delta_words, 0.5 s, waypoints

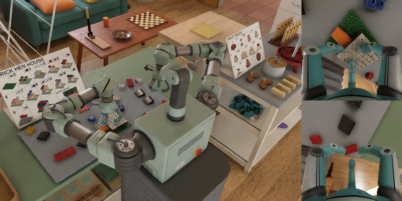R 102 1014 1273, 0 100 0, 86 0 51, 32, tips 0 -24 133, 21 12 133, -21 12 132. L -155 1069 1066, 3 100 0, -45 1 89, 44, tips 0 29 133, 26 -15 132, -26 -15 132. Base. Camera 1965, 4 65 76, 100 -6 0

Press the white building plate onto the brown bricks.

R right 0 open 1t500500500i500500500m500500500 L right 0 close 15t500493500i493504500m507504500 B500500500
